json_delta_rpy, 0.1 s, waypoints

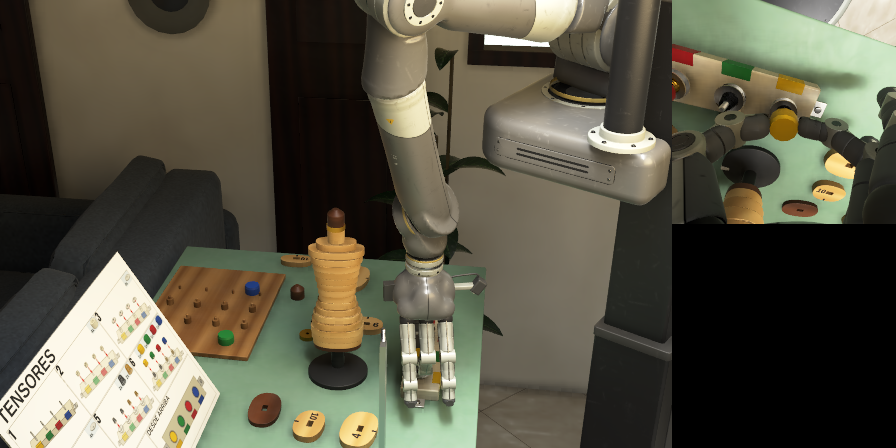R 205 229 57, 0 0 -100, -67 74 0, 24, tips 0 -25 158, 30 102 173, 0 22 159, -30 102 173. Base. Camera -520 1336 981, 56 -69 -45, -78 -63 -1

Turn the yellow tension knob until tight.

{"arm": {"position": {"x": -0.5, "y": 0.2, "z": 0.0}, "rotation": {"roll": 0.0, "pitch": 0.1, "yaw": 3.1}, "grip": 0.06, "thumb": {"thumb_x": 0.0, "thumb_y": -0.1, "thumb_z": -0.5}, "index": {"index_x": 0.0, "index_y": 1.6, "index_z": -0.9}, "middle": {"middle_x": 0.0, "middle_y": -0.3, "middle_z": -0.4}, "ring": {"ring_x": 0.0, "ring_y": 1.6, "ring_z": -0.9}}, "base": {"forward": -1.0, "left": 0.0, "turn_left": 0.0}}
